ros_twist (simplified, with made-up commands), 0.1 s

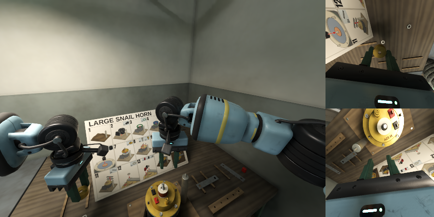R 539 -21 142, 1 1 -100, -9 100 1, 38. L 469 255 110, 0 1 -100, -100 -4 0, 36. Base. Camera 218 0 470, 94 0 -34, 0 -100 0

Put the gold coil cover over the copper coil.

right_twist: {linear: {x: 0.005, y: -0.015, z: 0.065}, angular: {x: 0.00, y: 0.00, z: 0.00}}
right_gripper: {position: 0.038}
left_twist: {linear: {x: 0.000, y: -0.020, z: 0.070}, angular: {x: 0.00, y: 0.00, z: -0.17}}
left_gripper: {position: 0.030}
cmd_vel: {linear: {x: 0.000, y: 0.000}, angular: {z: 0.00}}
